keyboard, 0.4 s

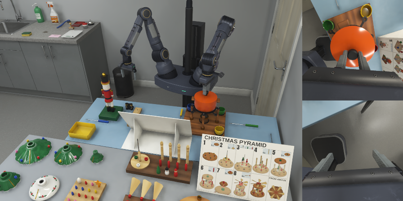R -239 1011 1781, 0 100 0, -86 0 50, 110. L 292 892 1335, 0 100 0, -62 0 -78, 28. Base. Camera 1902, -4 58 82, 100 6 0

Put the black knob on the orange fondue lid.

L> e19 z10
